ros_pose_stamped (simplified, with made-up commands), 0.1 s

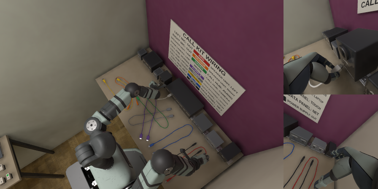R 483 -215 208, 8 20 -98, 94 -34 0, 81, tips 13 -10 103, 18 89 104, 3 90 105, -11 90 102. L 607 392 49, 50 2 -86, 5 -100 1, 7, tips 15 -24 104, 13 -50 106, 6 -38 52, -9 -37 46. Base. Camera 222 -199 1411, 16 39 -91, 84 -54 -9
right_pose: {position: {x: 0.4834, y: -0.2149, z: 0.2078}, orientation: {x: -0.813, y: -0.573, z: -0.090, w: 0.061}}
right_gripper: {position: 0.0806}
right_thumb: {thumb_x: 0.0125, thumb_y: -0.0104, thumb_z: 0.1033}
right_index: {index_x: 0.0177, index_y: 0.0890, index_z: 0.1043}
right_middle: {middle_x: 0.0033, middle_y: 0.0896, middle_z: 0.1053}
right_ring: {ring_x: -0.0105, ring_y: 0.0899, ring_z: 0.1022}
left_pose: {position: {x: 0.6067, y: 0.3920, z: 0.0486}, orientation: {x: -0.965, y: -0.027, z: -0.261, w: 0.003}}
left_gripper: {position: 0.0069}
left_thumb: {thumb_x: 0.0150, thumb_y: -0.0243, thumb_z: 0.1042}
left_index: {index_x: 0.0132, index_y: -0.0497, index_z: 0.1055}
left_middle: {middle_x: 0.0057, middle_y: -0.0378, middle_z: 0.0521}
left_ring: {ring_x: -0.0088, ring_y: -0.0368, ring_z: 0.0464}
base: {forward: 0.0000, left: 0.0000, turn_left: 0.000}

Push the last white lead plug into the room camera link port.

right_pose: {position: {x: 0.4835, y: -0.2148, z: 0.2079}, orientation: {x: -0.813, y: -0.573, z: -0.090, w: 0.061}}
right_thumb: {thumb_x: 0.0125, thumb_y: -0.0103, thumb_z: 0.1033}
left_pose: {position: {x: 0.6097, y: 0.3937, z: 0.0473}, orientation: {x: -0.974, y: 0.020, z: -0.225, w: -0.014}}
left_gripper: {position: 0.0000}
left_thumb: {thumb_x: 0.0156, thumb_y: -0.0364, thumb_z: 0.1008}
left_index: {index_x: 0.0152, index_y: -0.0379, index_z: 0.1013}
left_middle: {middle_x: 0.0057, middle_y: -0.0379, middle_z: 0.0521}
left_ring: {ring_x: -0.0088, ring_y: -0.0369, ring_z: 0.0463}
